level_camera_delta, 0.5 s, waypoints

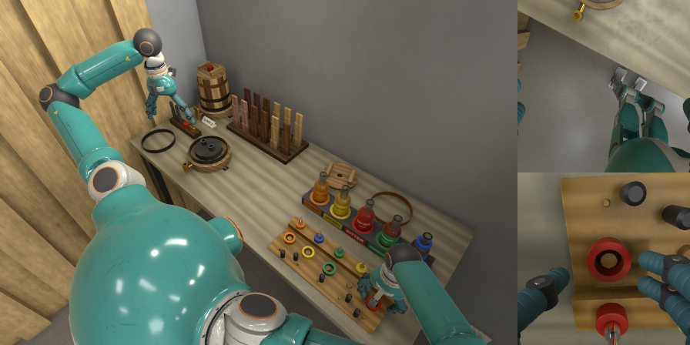R 290 859 316, 0 100 0, -71 0 70, 56, tips 0 -37 146, 12 36 147, -12 36 146. L -307 553 788, 0 100 0, 94 0 -33, 126, tips 0 75 145, 12 -74 147, -12 -74 147. Base. Camera 1726, -4 72 69, 100 5 0

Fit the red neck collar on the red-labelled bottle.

R500520500500500500486t500508500i500492500m500492500 B500500500
